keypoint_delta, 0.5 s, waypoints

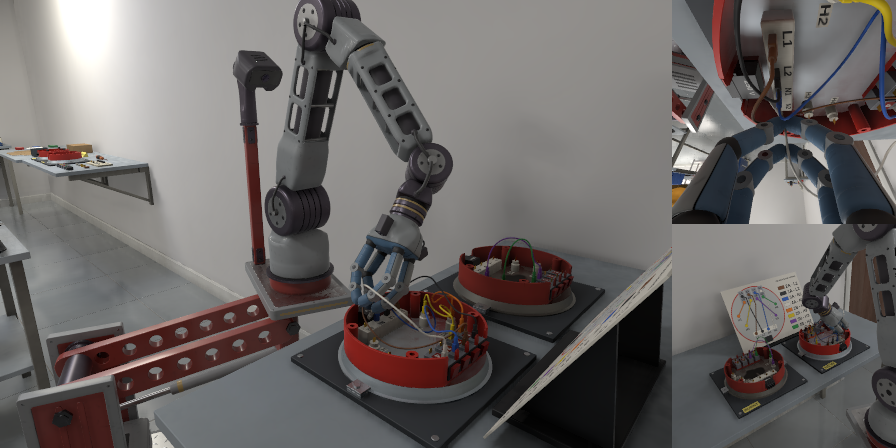R 46 320 669, -45 78 -43, 68 -1 -74, 0, tips 18 -5 145, 18 8 146, -18 6 148, -18 -4 148. Base. Camera 414, -1 27 96, 100 2 0

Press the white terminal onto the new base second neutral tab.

R498499494500501500500501500t500504498i500494498m500482491r500518491 B500500500
